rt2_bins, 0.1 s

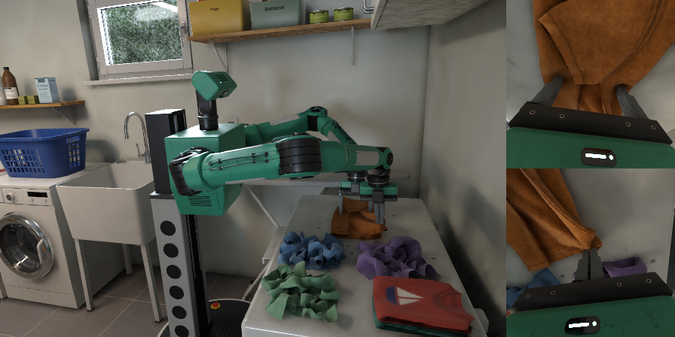R 657 -100 68, 6 -1 -100, 98 -17 6, 2. L 587 74 18, -3 -25 -97, 99 -12 0, 95. Base. Camera 531 -1210 551, -24 93 -26, 97 24 -6

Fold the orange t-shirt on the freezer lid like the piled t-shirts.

0 132 128 127 130 135 128 249 128 128 128 128 128 128 36 128 128 128
